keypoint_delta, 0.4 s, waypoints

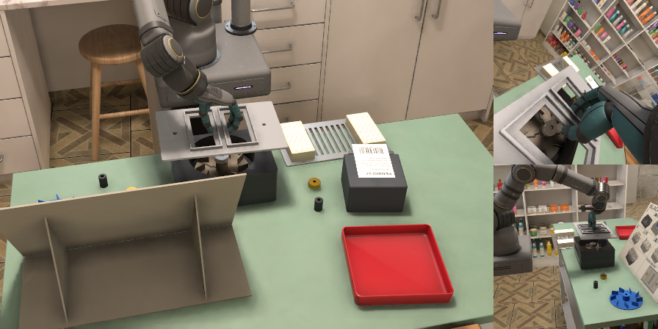R -60 810 1104, 0 100 0, 98 0 20, 26, tips 12 20 104, 19 59 105, 5 59 106. Base. Camera 1748, 0 64 77, 100 0 0

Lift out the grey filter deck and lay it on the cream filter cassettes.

R548471531517501501487500495t502522493i499486496m500488495
